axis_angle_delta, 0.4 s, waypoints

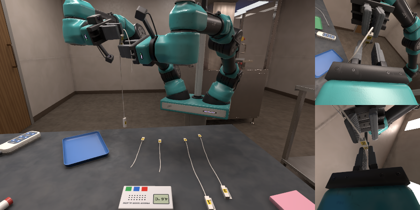R 811 -87 379, 9 100 -1, -92 9 38, 9. L 789 -72 329, -7 -100 1, -92 7 38, 26. Camera 1257 252 323, -86 -40 -31, -42 91 0

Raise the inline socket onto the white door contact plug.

right position: 1.3 -0.5 -4.0; rotation: -0.65 0.39 -0.65 14.8; gripper: 0.0
left position: -0.7 6.3 1.0; rotation: -0.59 0.05 0.81 0.2
